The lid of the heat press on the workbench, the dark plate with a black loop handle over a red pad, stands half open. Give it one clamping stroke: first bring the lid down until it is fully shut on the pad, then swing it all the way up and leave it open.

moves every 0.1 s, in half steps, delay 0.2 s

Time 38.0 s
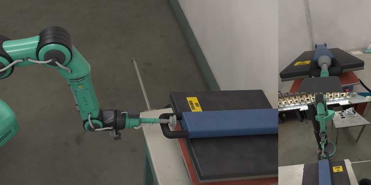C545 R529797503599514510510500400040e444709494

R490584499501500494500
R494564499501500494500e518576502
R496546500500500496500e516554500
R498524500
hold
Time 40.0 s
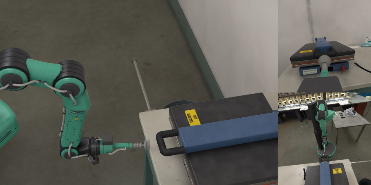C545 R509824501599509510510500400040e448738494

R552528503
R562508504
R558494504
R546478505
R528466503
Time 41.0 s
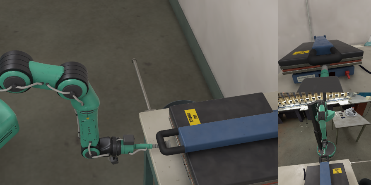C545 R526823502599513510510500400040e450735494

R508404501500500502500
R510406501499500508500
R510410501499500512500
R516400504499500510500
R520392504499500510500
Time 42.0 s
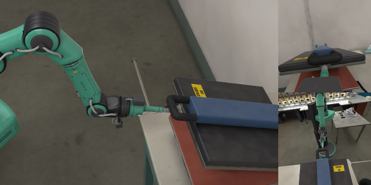C545 R534775504596525510510500401040e432687493

R549396509500498504500
R555398510
R557402510500500502500
R555412510
R551422509
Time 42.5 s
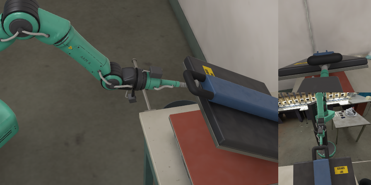C545 R547749507596528511511500401040e423677492

R545440509
R540450506500498500500
R534458505
R528468505
R516482502
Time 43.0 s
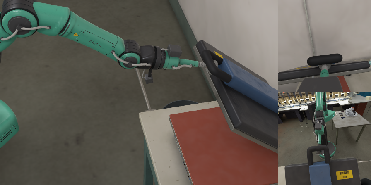C545 R558733509595528512512500401040e424677493

hold
hold
hold
R492500499
R478518496
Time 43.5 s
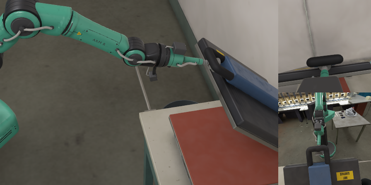C545 R560734509595529512512500401040e425678493

R458530494
R439538492
R418528492
R410492491
R405484490
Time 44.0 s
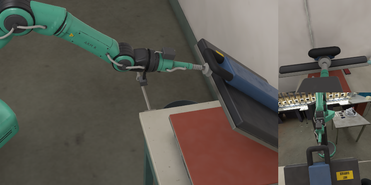C545 R548737508595527511512500401040e418673492

R403480488
R407480488e422462492
R419482490e428470493
R452490495e456484495
R484498498e484496498
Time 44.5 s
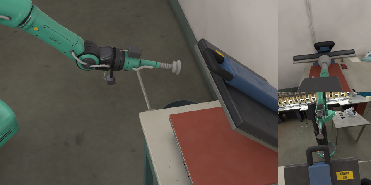C545 R524732505596527511512500401040e398663490

Re498500500
hold
hold
hold
R500498500
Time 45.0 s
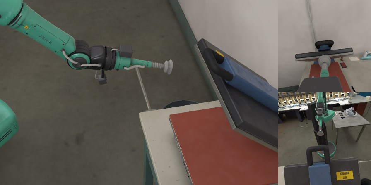C545 R522732505595528511512500401040e396663490

hold
hold
hold
hold
hold
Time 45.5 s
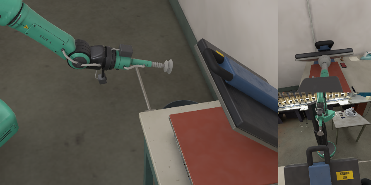C545 R522732505595528511512500401040e396663490

hold
hold
hold
hold
hold
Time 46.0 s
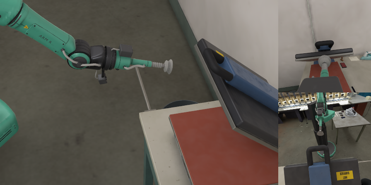C545 R522732505595528511512500401040e396663490

done
